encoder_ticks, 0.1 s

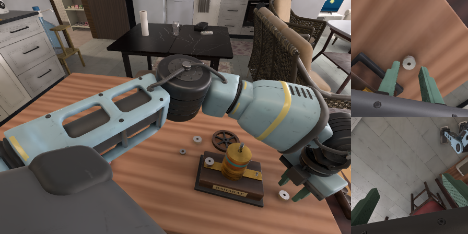R joints 137 34 56 132 63 97 7, 14 -527 1052, 0 0 -100, 0 100 0, 110. L joints 121 -1 -104 69 -83 77 38, 539 -52 850, 0 -1 -100, -50 -86 1, 34. Torso joints 382. Base. Head 40 42. Camera 187 53 1292, 57 47 -67, 64 -77 0
3602,2440,2682,3550,2766,3152,2132,110,3426,2039,864,2831,1109,2928,2485,34,382,0,0,2048,2499,2526

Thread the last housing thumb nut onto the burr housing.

3602,2440,2682,3550,2766,3152,2132,110,3422,2039,862,2832,1106,2925,2485,34,382,0,0,2048,2498,2526
